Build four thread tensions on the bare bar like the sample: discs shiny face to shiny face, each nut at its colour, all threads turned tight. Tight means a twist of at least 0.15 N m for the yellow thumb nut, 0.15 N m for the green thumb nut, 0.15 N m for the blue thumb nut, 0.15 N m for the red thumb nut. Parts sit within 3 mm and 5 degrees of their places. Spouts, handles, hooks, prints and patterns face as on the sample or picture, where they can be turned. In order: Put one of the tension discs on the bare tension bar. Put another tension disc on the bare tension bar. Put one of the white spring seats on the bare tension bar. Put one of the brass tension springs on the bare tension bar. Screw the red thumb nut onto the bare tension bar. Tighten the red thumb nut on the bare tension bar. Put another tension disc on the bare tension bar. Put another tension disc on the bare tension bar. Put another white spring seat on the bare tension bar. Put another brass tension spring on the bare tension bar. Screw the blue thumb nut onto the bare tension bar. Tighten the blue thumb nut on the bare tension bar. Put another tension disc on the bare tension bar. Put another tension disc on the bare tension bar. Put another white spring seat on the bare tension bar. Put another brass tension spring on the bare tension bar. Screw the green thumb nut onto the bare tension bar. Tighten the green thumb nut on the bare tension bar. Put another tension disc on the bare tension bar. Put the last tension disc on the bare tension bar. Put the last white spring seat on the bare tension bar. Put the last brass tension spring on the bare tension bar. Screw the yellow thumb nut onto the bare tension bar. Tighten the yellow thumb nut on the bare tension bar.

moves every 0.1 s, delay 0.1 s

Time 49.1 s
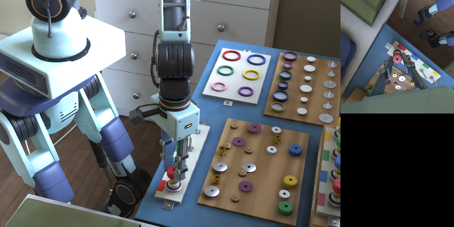C539 R498705451500600500455500589031e492575516

R499502501500555500500e517518514
R499503501500551500500
R499502501500531501500
R499502501501512501500
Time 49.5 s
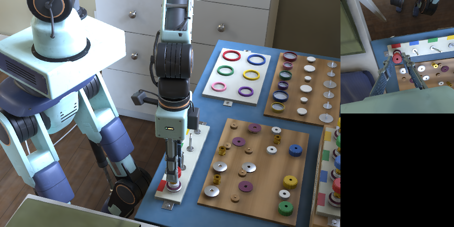C539 R498705451501600499528500596031e499581521

hold
R499502501500500500500
hold
hold
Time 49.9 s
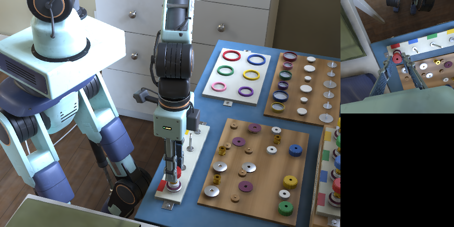C539 R498705451501600499533500594031e499582522

R500500500500500500500
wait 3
R500501500500497500510
R499502501500492500509
R499502501500480500500
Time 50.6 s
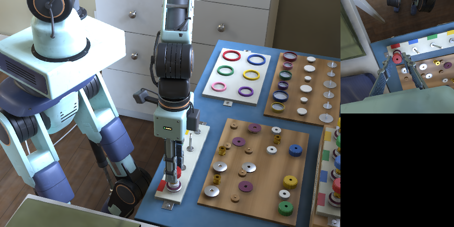C539 R498705451501600500529500596039e499582521

R500500500500468500500
R500500500500457500500
R500500500500450500500
R500499500500447500500e488489489
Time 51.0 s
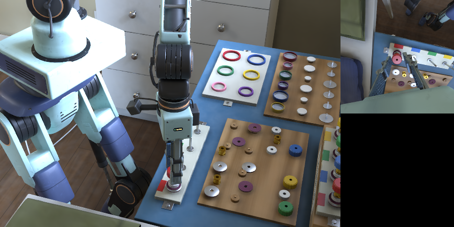C539 R497705451500600500476500597040e495578518

R501499500500447500500
R501500500500447500500
R500500499500447500500
R500500499500447500500
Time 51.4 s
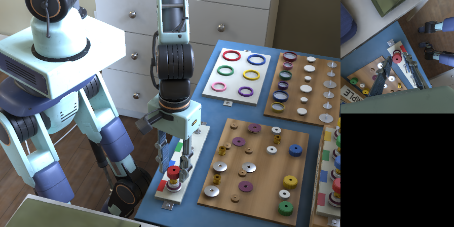C539 R498705451500600500413500550040e489573513

R500500500500447500500
R500499500500447500500
R500499500500447500500
R500500500500447500500e488495490
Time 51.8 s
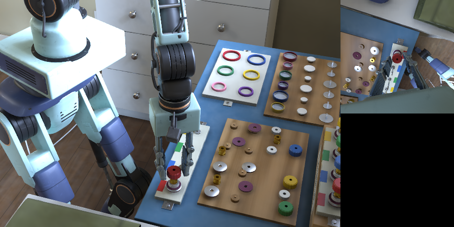C539 R498705451500600500404500471040e482569507

R500500500500447500500
R500500500500447500500
R500500500500447500500
R500500500500447500500
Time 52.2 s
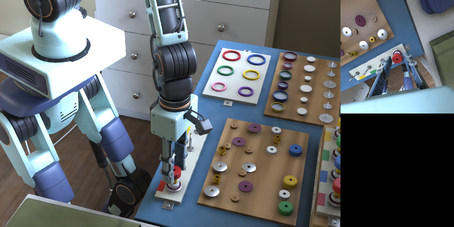C539 R497705451500600500456500410040e476567502

R500500500500447500500
R500499500500447500500
R500500500500447500500
R500500500500447500500e489498490
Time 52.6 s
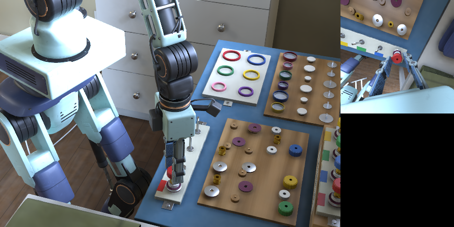C539 R498705451500600500535500406040e470565496

R500500499500447500500
R500500500500447500500
R500500500500447500500
R500500500500447500500
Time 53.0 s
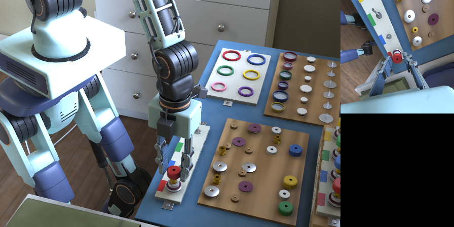C539 R497705451500600500592500461040e464565491

R500500500500448500500
R500500500500448500500e489500490
R500500500500447500500
R500500500500446500500e475505478
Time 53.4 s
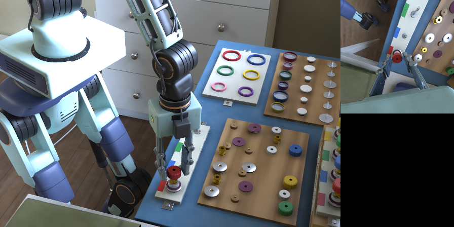C539 R498705451500600500592500540040e459565486

R500500499500449500500e466509470
R499500499500458499500e465512468
R500500500500469499481e464517467
R501499499500484500500e474515476
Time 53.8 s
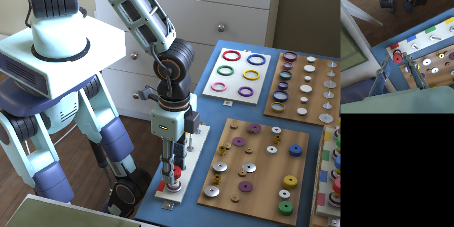C539 R497705451500600500543500590040e446568475

R501499499500499500500e487508488
R501500500500515500500e496502497
R500500498500529499500
R500500498500541499500
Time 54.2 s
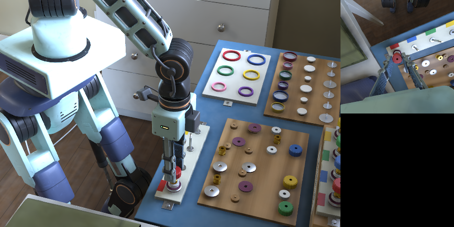C539 R497705451500600500549500587031e439573469

R501500499500549500500
R501500499500553500500
R501500499500553500500
R500500499500554499500
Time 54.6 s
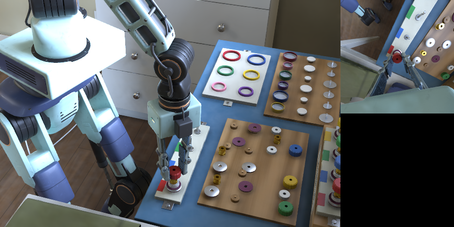C539 R497705451500600500595500533031e444569474

R500500499500553499500
R501500499500553500500
R501500499500553500500
R501500499500553499500
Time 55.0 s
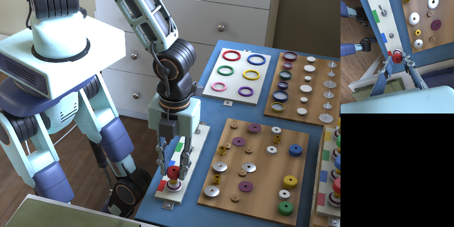C539 R497705451500600500589500454031e450567479

R501500499500552500500
R501500499500552500500
R501500499500552500500
R501501499500553500500
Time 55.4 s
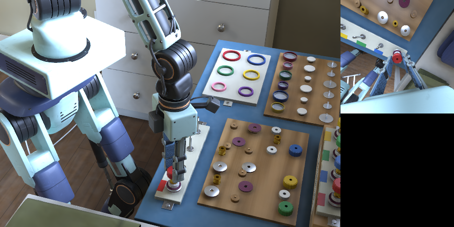C539 R497705451500600500529500404031e456565484

R501501499500552500500
R501501499500552500500
R501501499500553500500
R501501499500552500500
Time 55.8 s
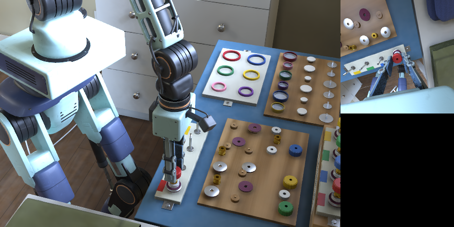C539 R497705451500600500451500413031e462565489

R500501499500552499500
R500501500500553499500
R500501500500550500500
R500501499500537500500
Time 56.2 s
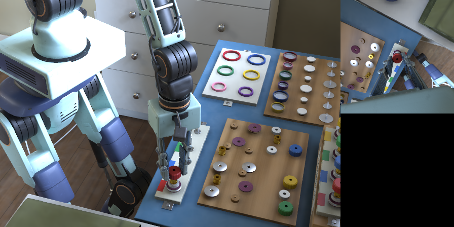C539 R497705451500600500404500473031e467565494

R500501499500525500500
R500501499500518500500
R500501500500517500500
R500501500500517500500
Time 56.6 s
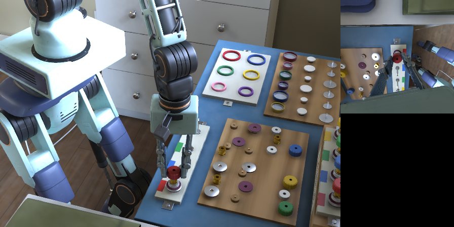C539 R497705451500600500401500512031e471565497

R500501500500519500500
R500501500500531500500
R500501500500545500500
R500502500500551500500
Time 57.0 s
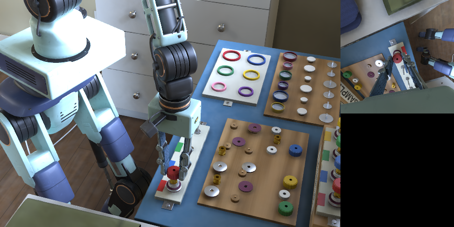C539 R498705451500600500414500551031e473566499

R500502500500552500500
R500502500500553500500
R500502500500553500500
R500502500500553500500
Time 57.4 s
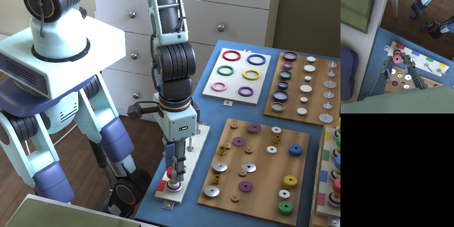C539 R498705451500600500476500597031e479568504

R500502500500549500500
R500502500500529500500
R500502500500510500500
hold
